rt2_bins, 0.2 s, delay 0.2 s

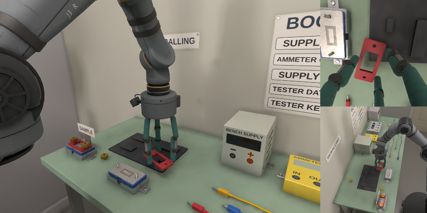R 549 -64 57, 1 2 -100, 69 72 2, 65. Base. Camera 146 -393 384, 74 59 -31, 61 -79 -4

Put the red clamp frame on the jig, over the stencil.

0 105 143 132 124 128 145 133 128 128 128
